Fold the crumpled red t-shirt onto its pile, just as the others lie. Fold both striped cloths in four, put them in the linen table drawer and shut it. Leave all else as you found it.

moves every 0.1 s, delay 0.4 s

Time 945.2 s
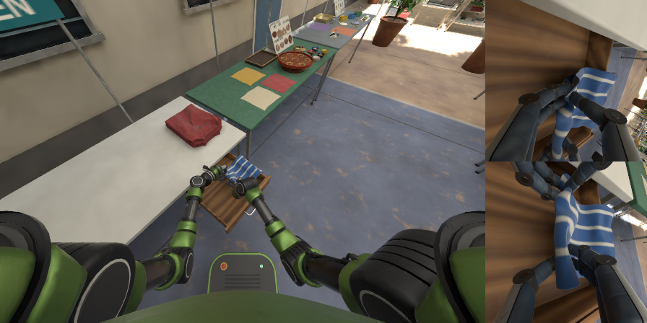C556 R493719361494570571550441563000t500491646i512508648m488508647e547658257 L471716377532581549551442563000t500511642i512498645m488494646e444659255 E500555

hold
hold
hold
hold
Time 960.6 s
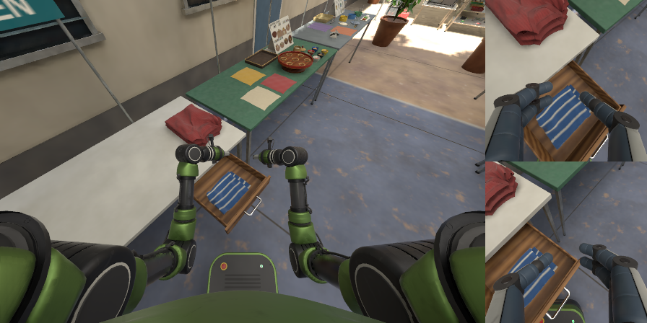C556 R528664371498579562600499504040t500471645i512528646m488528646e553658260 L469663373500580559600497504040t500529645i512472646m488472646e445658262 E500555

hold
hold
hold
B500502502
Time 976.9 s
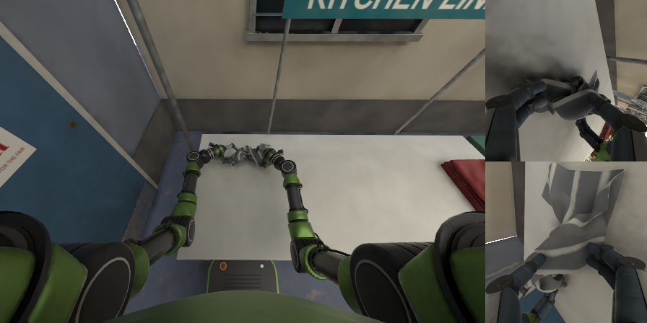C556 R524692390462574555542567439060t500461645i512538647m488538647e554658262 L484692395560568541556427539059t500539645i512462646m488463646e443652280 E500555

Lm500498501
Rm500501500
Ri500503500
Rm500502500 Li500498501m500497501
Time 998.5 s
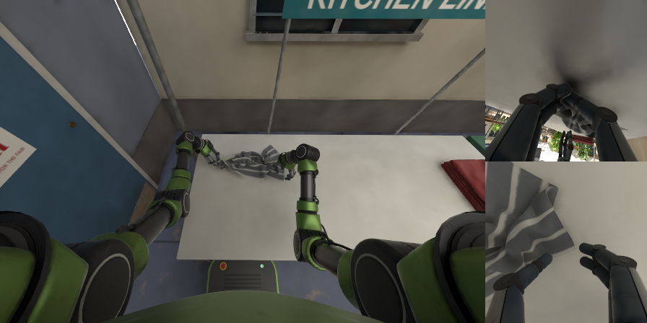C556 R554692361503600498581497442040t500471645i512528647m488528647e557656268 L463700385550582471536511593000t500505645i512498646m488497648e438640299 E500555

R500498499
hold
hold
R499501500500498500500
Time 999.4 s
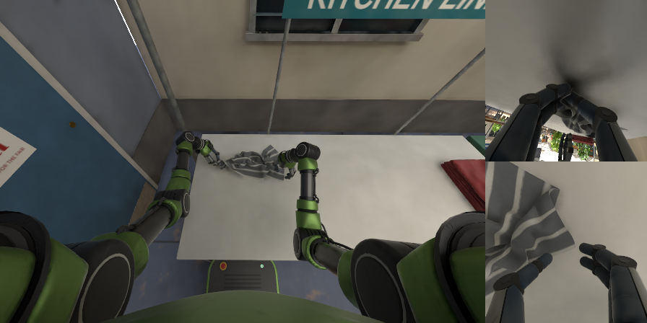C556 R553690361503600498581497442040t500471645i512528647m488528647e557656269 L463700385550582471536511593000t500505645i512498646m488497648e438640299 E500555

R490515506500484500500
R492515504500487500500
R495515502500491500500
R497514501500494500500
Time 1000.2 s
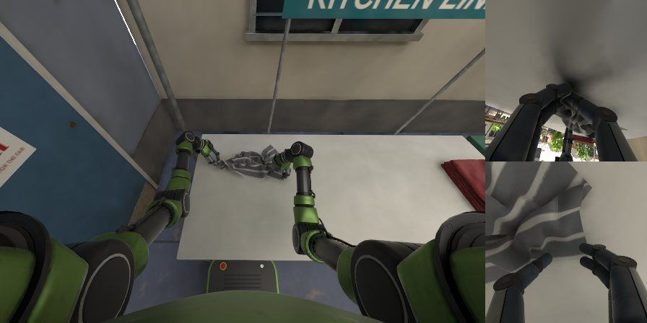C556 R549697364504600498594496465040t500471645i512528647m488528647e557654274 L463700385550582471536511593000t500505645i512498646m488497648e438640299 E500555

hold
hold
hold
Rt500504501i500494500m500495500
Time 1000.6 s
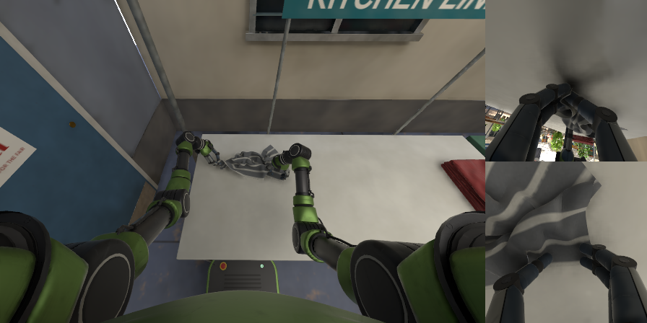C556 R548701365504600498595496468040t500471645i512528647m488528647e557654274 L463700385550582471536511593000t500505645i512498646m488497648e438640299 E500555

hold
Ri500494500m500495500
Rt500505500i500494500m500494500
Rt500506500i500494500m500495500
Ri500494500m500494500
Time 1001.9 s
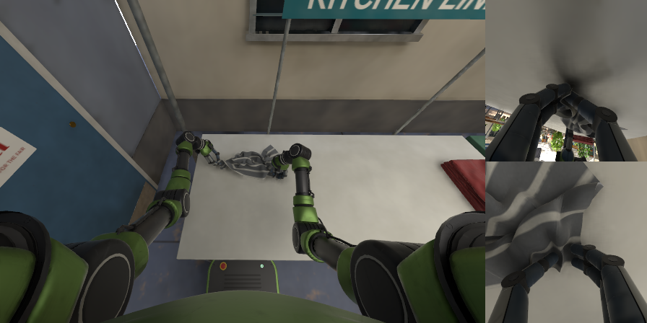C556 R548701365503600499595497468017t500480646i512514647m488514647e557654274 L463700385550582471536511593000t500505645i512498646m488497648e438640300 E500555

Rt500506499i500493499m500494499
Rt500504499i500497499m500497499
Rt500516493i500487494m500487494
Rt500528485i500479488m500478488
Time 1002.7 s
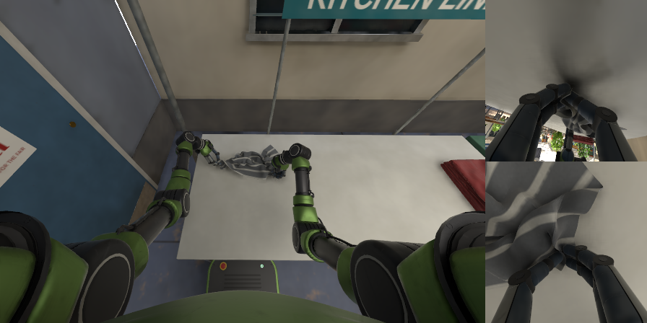C556 R548701365503600499595497468000t500488646i512503647m488504647e557654274 L463700385550582471536511593000t500505645i512498646m488497648e438640300 E500555

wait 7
R501500498 L500497499501500500500
R501498498 L500495498502499500500
R501493499 L499492498504498499500
R500488499 L498488497507496498500
R500482500 L498484495509495498500
R500478500 L497480495510495497500
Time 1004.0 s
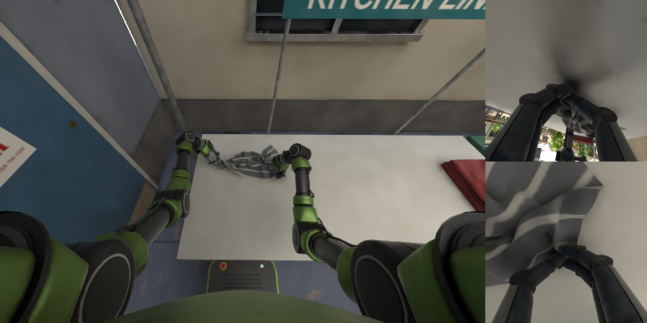C556 R548701365504600499595496468000t500491644i512502646m488502645e557654274 L463700385550582471536511593000t500505645i512498646m488497648e438640299 E500555

R500476500501500501500 L497479494511495497500
R501476501501500503500 L497479494511495497500
R502477502502499506500 L497479493512495498500
R503477503502499508500 L497479493512496498500
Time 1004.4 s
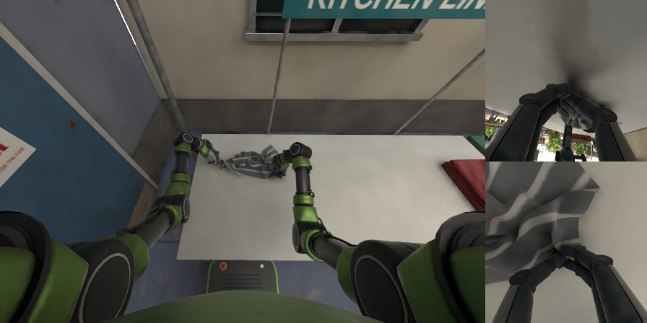C556 R548699365504600498595496468000t500491644i512502646m488501645e557654274 L463697384552583478533505594000t500505645i512498646m488497648e438644294 E500555

R504477505503499511500 L497478492512497498500
R504477505504499513500 L497478492512497499500
R505477506505498515500 L497479491512497499500
R505477506505498515500 L497479490512497499500
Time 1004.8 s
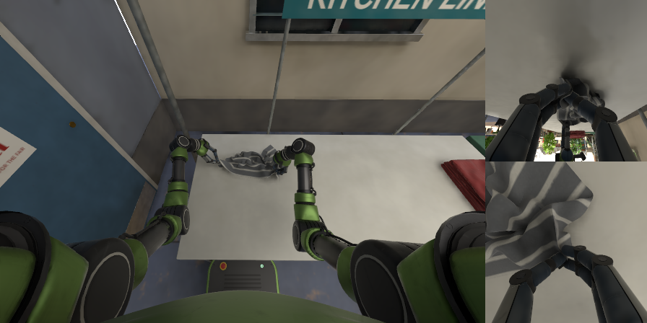C556 R549691366501600500595499468000t500491644i512502646m488501645e557654276 L462690383555583491528493596000t500505645i512498646m488496648e438649286 E500555

R505478506505498516500 L497479490512498499500
R505478506504498516500 L497479491512498499500
R504478506504498516500 L496479491512498499500
R505478506505499515500 L496479491512498499500
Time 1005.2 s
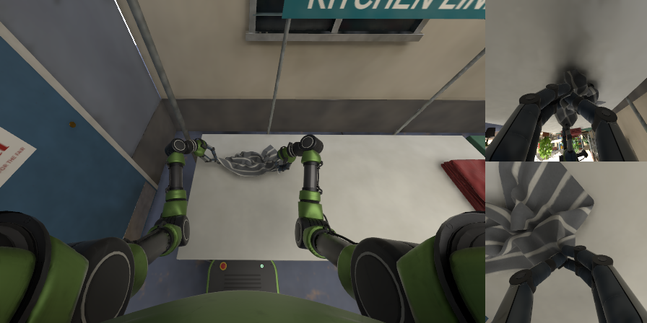C556 R549684367488599504594512469000t500491644i512502646m488501645e560653277 L461684381556583504524480595000t500505645i512498646m488496648e438653278 E500555

R504480505505499514500 L496481491512498499500
R504482505504499512500 L497483492510498499500
R503486504503499510500 L498486494508498499500
R502489503502499507500 L499490496506499499500
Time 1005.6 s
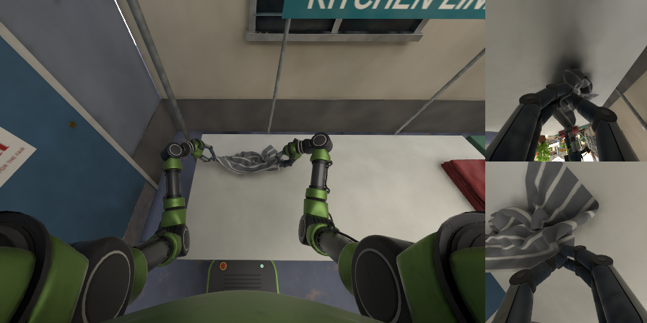C556 R550677370471595508591530473000t500491644i512502646m488501645e563652279 L460677379556581516521467592000t500505645i512498646m488496648e439655270 E500555

hold
hold
hold
hold
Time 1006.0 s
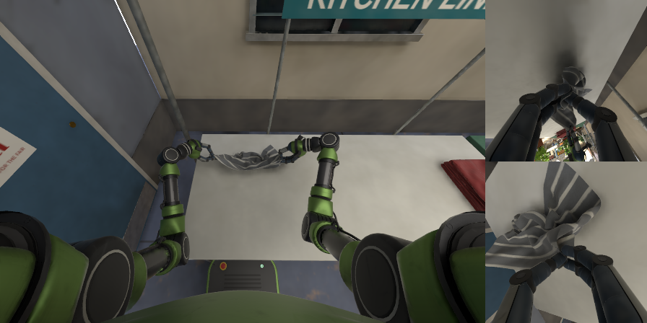C556 R551672372458590512587544475000t500491644i512502646m488501645e566651281 L459671377556578527519457588000t500504645i512498646m488496648e440657265 E500555

hold
hold
hold
hold
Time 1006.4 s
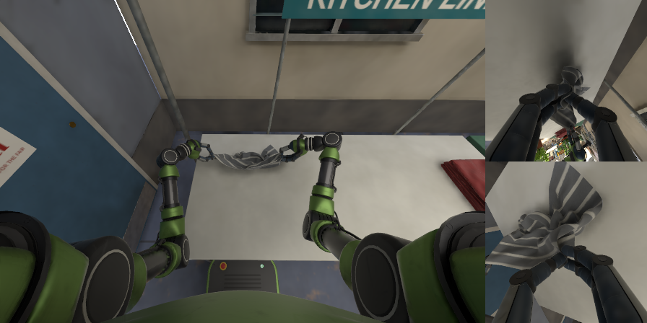C556 R551670372455588512585547476000t500491644i512502646m488501645e567650281 L459670377557577529518454587000t500504645i512498646m488496648e440657263 E500555

R500496499500500501500 L499495499501500500500
R500492499500500502500 L499491498502499500500
R501484500499499504500 L499484498504499500500
R502477501498499505500 L499477497505499500500
R503469502498499507500 L498469497507499499500
R503463503497499508500 L497464497508499499500
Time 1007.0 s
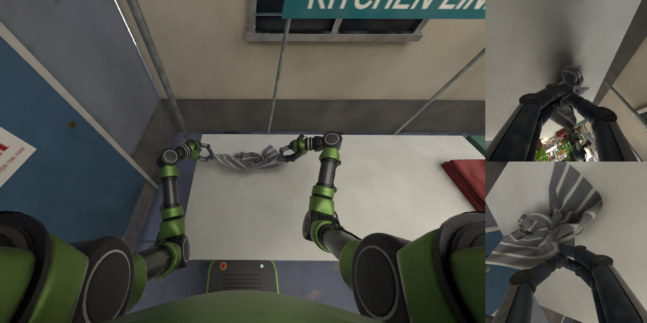C556 R551670372455588512585547476000t500491644i512502646m488501645e567650281 L459670377557577529518454587000t500504645i512498646m488496648e440657263 E500555

R503461503497499509500 L497461497509499499500
R503459503497498509500 L497460497510499499500
R503459502497498509500 L497459496510499499500
R503458502497498509500t500528482 L497459496510499499500
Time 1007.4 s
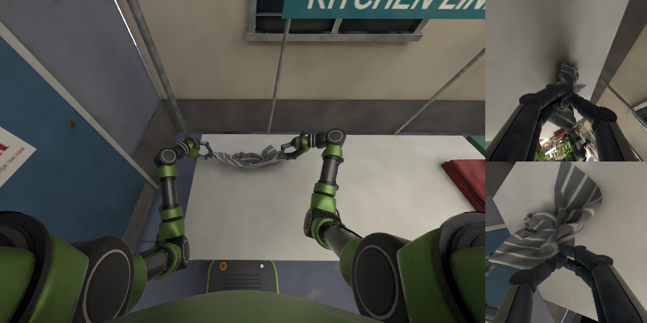C556 R552664373450586511583551476000t500491644i512502646m488501645e568649284 L458664376557575533517450585000t500504645i512498647m488496648e440658262 E500555

R503459502497499509500 L497459497510499499500
R503459502497499509500 L498458497510500499500
R503459501497500508500 L498458497510500499500
R503458500497501508500 L498458498510500499500
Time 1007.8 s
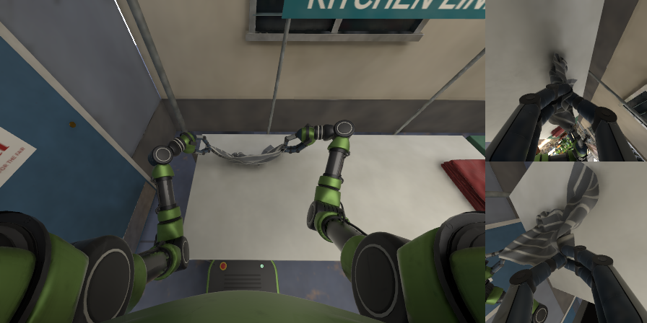C556 R553651374442581507578558476000t500492644i512502646m488501645e571646289 L457651376557571542516441579000t500504645i512498647m488496649e440658262 E500555

R503458499497501507500 L497459498510500500500
R502458499497501507500 L497459498510500500500
R502458499497501507500 L497459498509500500500
R502459499497501507500 L498459498509500500500
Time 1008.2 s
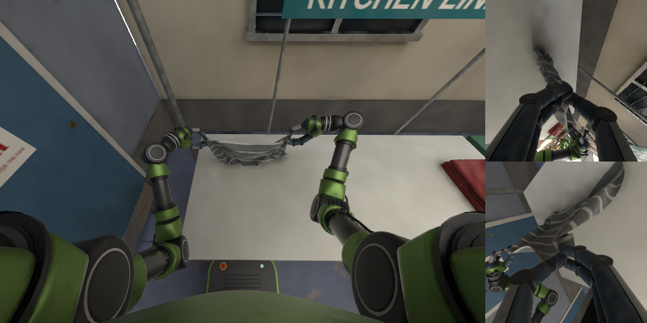C556 R553639375435576504572564474000t500492644i512502646m488501645e574642294 L457638375557566549515433573000t500504645i512498647m488496649e439657263 E500555

R502459499497501507500 L498459498510500500500
R502460499497501507500 L498460498510500499500
R502462499498501506500 L498462498509500499500
R502466498498501506500 L498466498508500500500
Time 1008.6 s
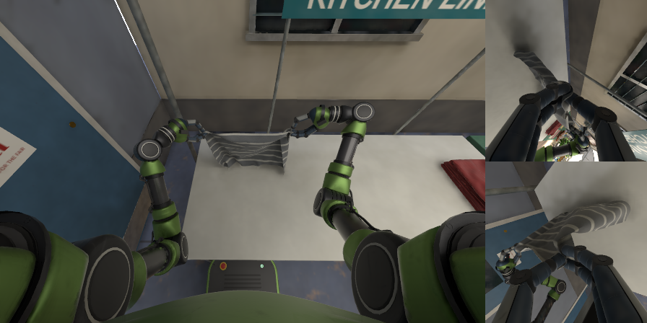C556 R554625375429570502567568471000t500492644i512502646m488501645e577638298 L456626375557560556514426565000t500504645i512498647m488496649e438657265 E500555

R502473498 L498474498506500500500
R501481499499501503500 L498481499505500500500
R500488499 L499489499
L499494499
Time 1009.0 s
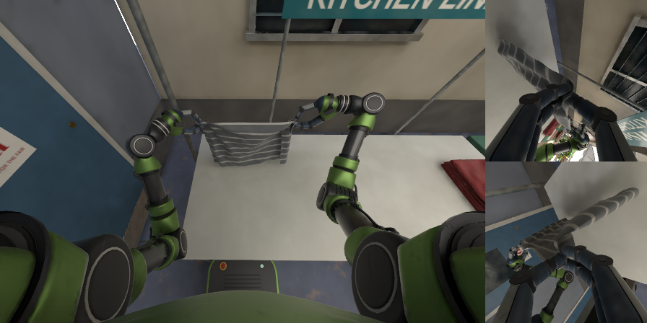C556 R555613375424565501562572468000t500492643i512502646m488501645e579635301 L455613375557554562514419557000t500504645i512497647m488495649e437656269 E500555

hold
hold
hold
hold
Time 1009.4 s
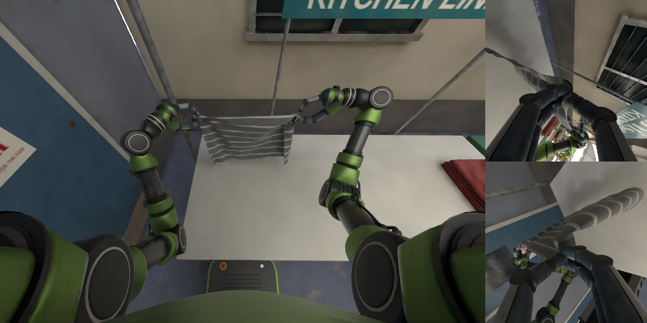C556 R555606375422562501559574467000t500492643i512502646m488501645e581633303 L455606375557550565514416553000t500504645i512497647m488495649e436655272 E500555

hold
hold
hold
hold
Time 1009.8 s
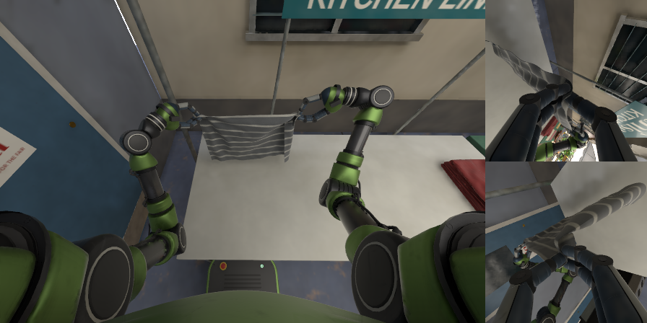C556 R555605375422562501558574467000t500492643i512502646m488501645e581632303 L455605375557550565514416552000t500504645i512497647m488495649e436655272 E500555

hold
hold
hold
hold
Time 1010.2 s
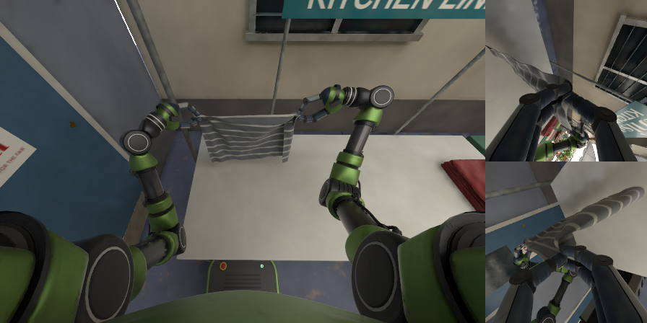C556 R555605375422562501558574467000t500492643i512502646m488501645e581632303 L455605375557550565514416552000t500504645i512497647m488495649e436655272 E500555

hold
hold
hold
hold
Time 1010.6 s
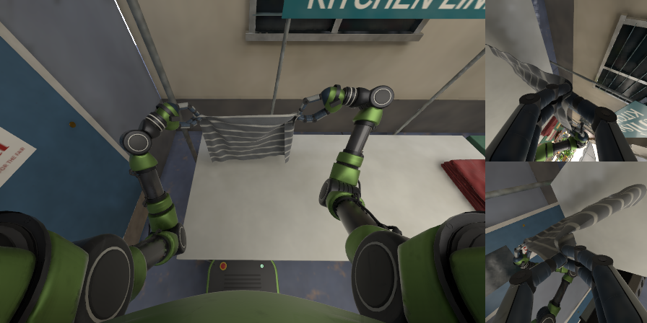C556 R555605375422562501558574467000t500492643i512502646m488501645e581632303 L455605375557550565514416552000t500504645i512497647m488495649e436655272 E500555

hold
hold
hold
hold
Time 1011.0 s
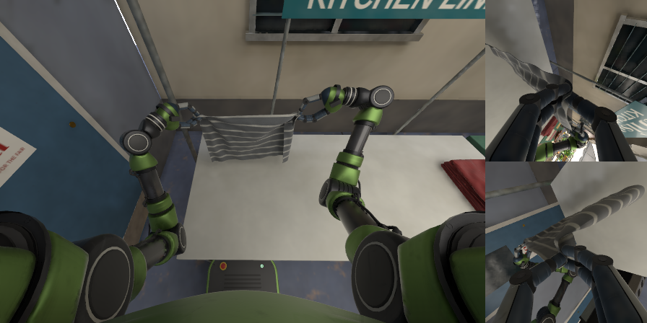C556 R555605375422562501558574467000t500492643i512502646m488501645e581632303 L455605375557550565514416552000t500504645i512497647m488495649e436655272 E500555

B499499500
B496496500
R499499498 B492491500
B488487500
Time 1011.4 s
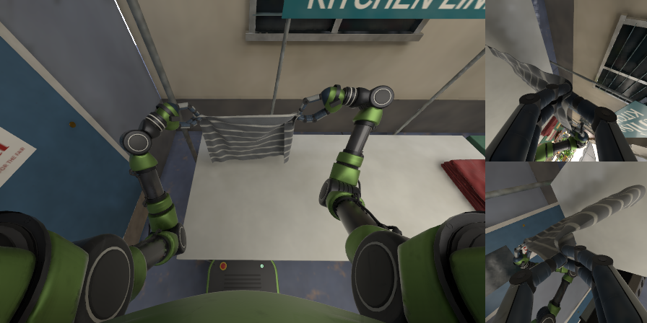C556 R555605375422562501558574467000t500492643i512502646m488501645e581632303 L455605375557550565514416552000t500504645i512497647m488495649e436655272 E500555

B483482500
B479478499
B475473499
B472469500
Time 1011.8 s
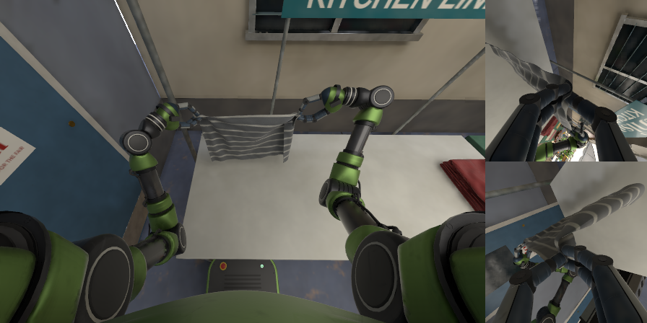C556 R556605374422562501559574467000t500492643i512502646m488501645e582632302 L455606375557550565514416552000t500504645i512497647m488495649e437655271 E500555

B468466500
B465463499
B462459499
B459456500
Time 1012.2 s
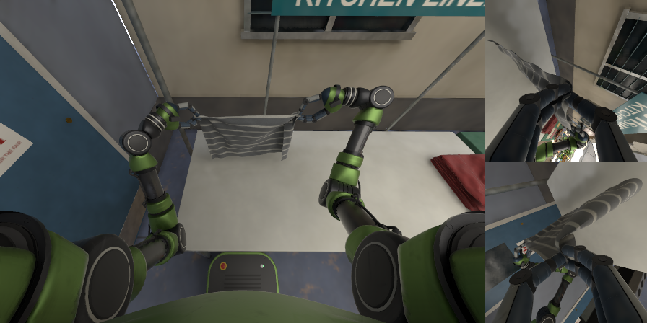C556 R555605374422562501559574467000t500492643i512502646m488501645e581633303 L455605375557550565514416552000t500504645i512497647m488495649e436655271 E500555

B457453500
B455451499
B453449499
B451448499
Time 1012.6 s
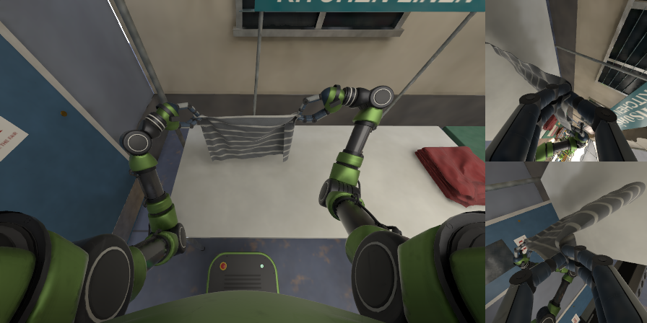C556 R555605374422562501559574467000t500492643i512502646m488501645e581633303 L455605375557550565514416552000t500504645i512497647m488495649e436655271 E500555

B450447499
B449446499
B449445499
B450445499
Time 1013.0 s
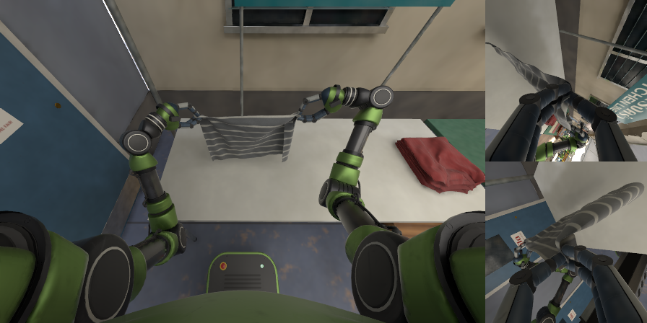C556 R555605375422562501558574467000t500492643i512502646m488501645e581633303 L455605375557550565514416552000t500504645i512497647m488495649e436655272 E500555

B450446499
B450447500
B451448500
B453450499
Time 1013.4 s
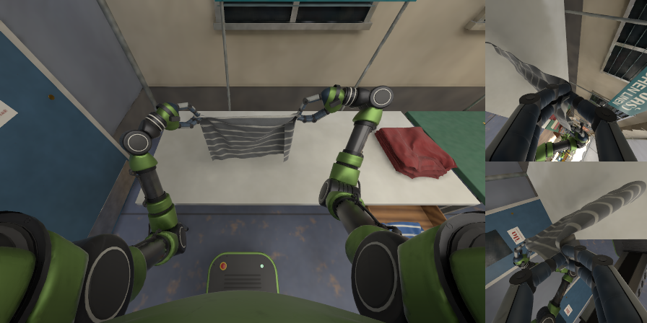C556 R555605375422562501558574467000t500492643i512502646m488501645e581633303 L455605375557550565514416552000t500504645i512497647m488495649e436655272 E500555

B455452499
B457454499
B460456499
B463459499
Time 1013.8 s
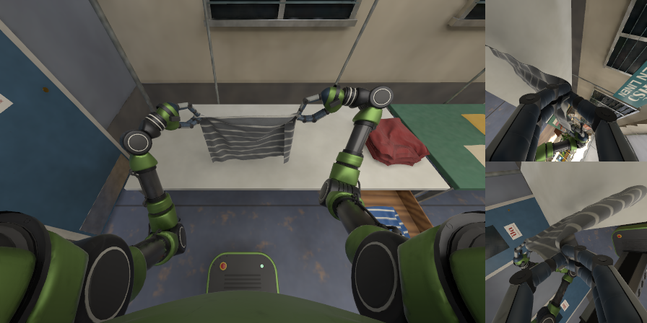C556 R555605375422562501558574467000t500492643i512502646m488501645e581633303 L455605375557550565514416552000t500504645i512497647m488495649e436655272 E500555

B466463500
B469466500
B472470500
B476474500
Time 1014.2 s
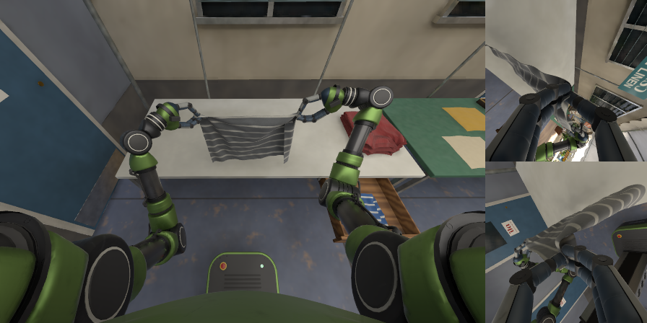C556 R555605375422562501558574467000t500492643i512502646m488501645e580633304 L455605376557550565514416552000t500504645i512497647m488495649e435655272 E500555

B480479499
B484483499
B488487500
B492492500
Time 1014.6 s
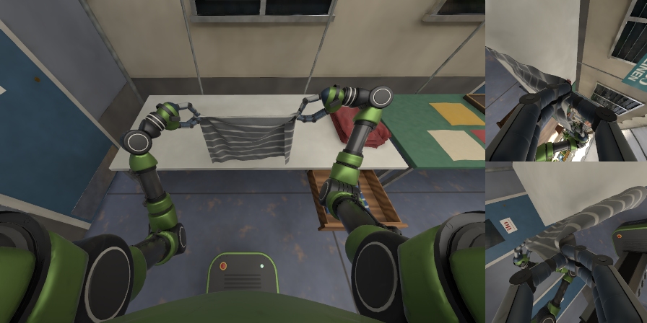C556 R555605375422562501558574467000t500492643i512502646m488501645e580633304 L455605376557550565514416552000t500504645i512497647m488495649e435655272 E500555

hold
hold
hold
hold
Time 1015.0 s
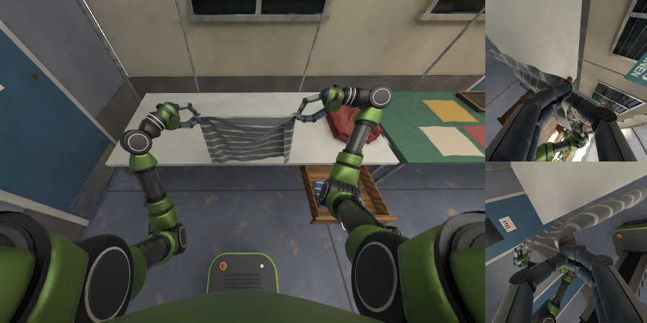C556 R555605375422562501558574467000t500492643i512502646m488501645e580633304 L454605376557550565514416552000t500504645i512497647m488495649e435655273 E500555

hold
hold
hold
hold
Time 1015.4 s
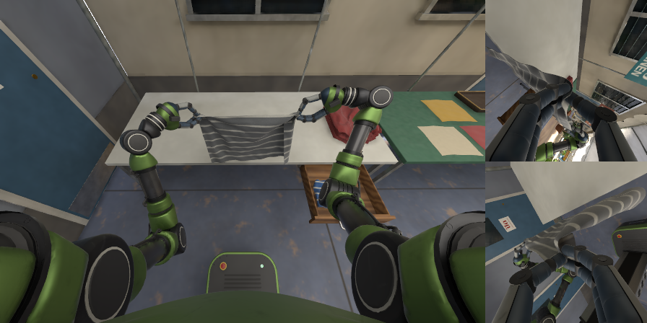C556 R555605375422562501558574467000t500492643i512502646m488501645e581633303 L455605376557550565514416552000t500504645i512497647m488495649e436655272 E500555

R499503499500500499500 L499503499499500500500
R499508499499500497500 L499508498498500500500
R500516497499499495500 L499516497496500500500
R500523496498499492500 L498524496494500500500
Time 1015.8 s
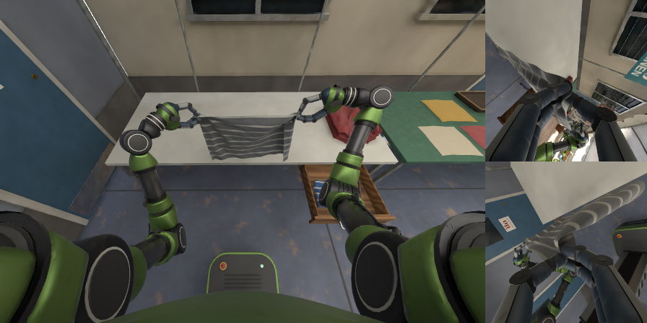C556 R555605375422562501558574467000t500492643i512502646m488501645e581633303 L455605375557550565514416552000t500504645i512497647m488495649e436655272 E500555

R501531495498499490500 L498532495492500500500
R501537495497498488500 L497538494491500500500
R501541495497498487500 L497542494490500500500
R501543495496498486500 L497543494489500500500
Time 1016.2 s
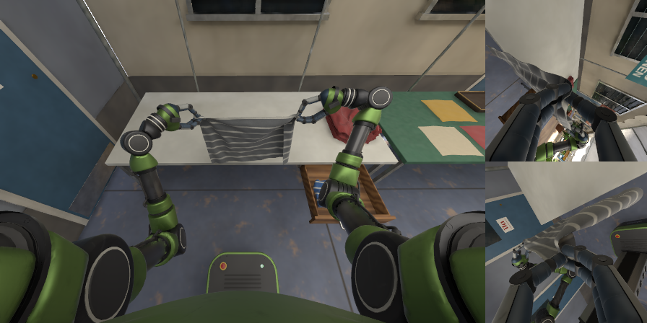C556 R555608375423564500560572466000t500492643i512502646m488501645e580633303 L455607375557551564514417554000t500504645i512497647m488495649e436655271 E500555

R501543495496498485500 L497543494489500500500
R501543495496498485500 L497544495489500501500
R501543496495498485500 L497544496489500501500
R501543497495498485500 L498544497489500501500
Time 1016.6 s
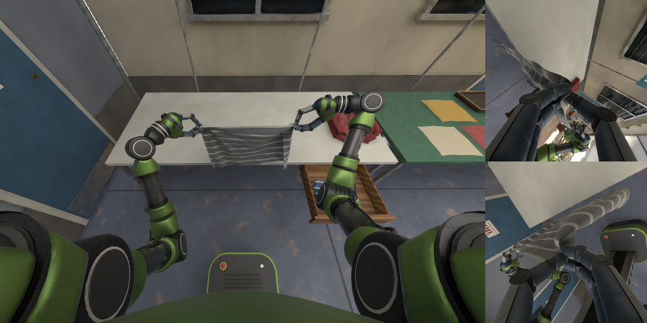C556 R556619373431572497569564466000t500492643i512502646m488501645e578635301 L454619374557557559514422561000t500504645i512497647m488495649e437656266 E500555

R500544499494498485500 L498544498489500500500
R500544499494498485500 L498544499489500500500
R500544500493498485500 L498544499488500500500
R500543499493497485500 L498543500488500500500
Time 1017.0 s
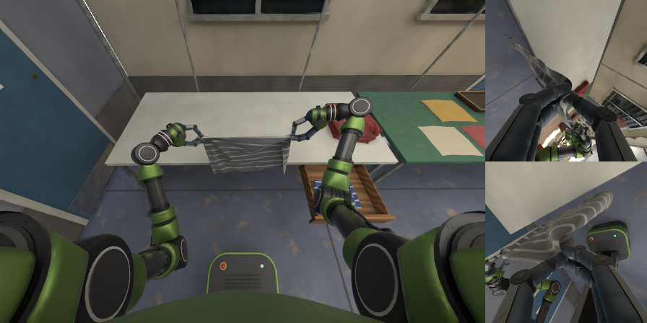C556 R556633372443582492579551465000t500492644i512502646m488501645e575638299 L453633372557564552514430570000t500504645i512497647m488496649e438658262 E500555

R500540499494497486500 L498540500489500500500
R501535499495498488500 L498536499491500500500
R500527499496499490500 L498527499493500500500
R501519499498499493500 L498519499495500500500
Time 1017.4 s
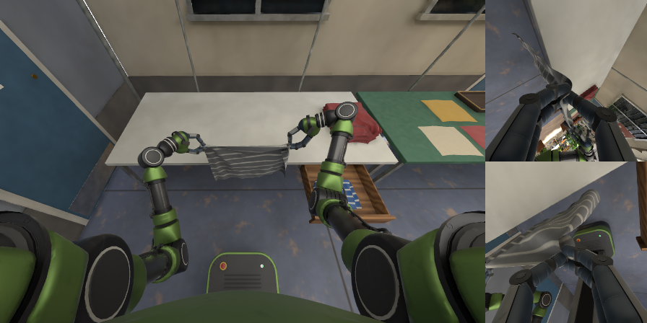C556 R557647372457589485586535463000t500491644i512502646m488501645e572639299 L453647372557570544514439578000t500504645i512497647m488496649e439658259 E500555

R500511499 L499511499t500481490i500515493m500519490
Lt500478487i500517491m500522488
R501501499500500499500 L499501499t500476485i500520489m500524486
Lt500473482i500522487m500526484
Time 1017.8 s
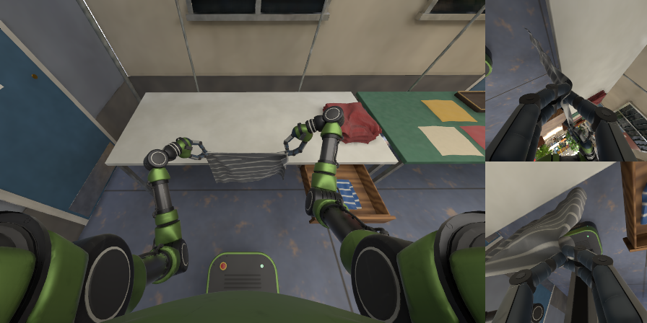C556 R557659372470593478591521464000t500491644i512502646m488501645e569640299 L452659372557574536514448584000t500504645i512497647m488496649e439658259 E500555

Lt500471480i500524486m500528483
Lt500470479i500525485m500529482
hold
Lt500470479
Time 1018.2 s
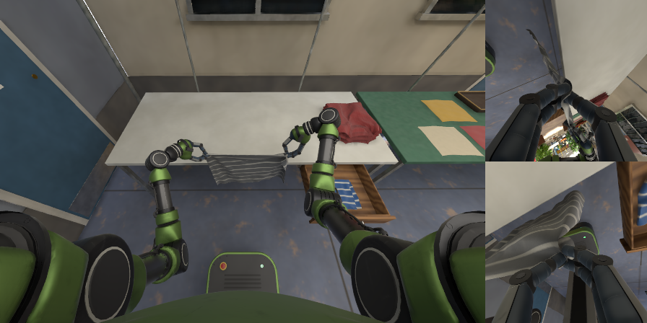C556 R557662372473594477592517464000t500491644i512502646m488501645e568640299 L452662372557575534514450586000t500504645i512497647m488496649e439658259 E500555

hold
R500499499
hold
hold
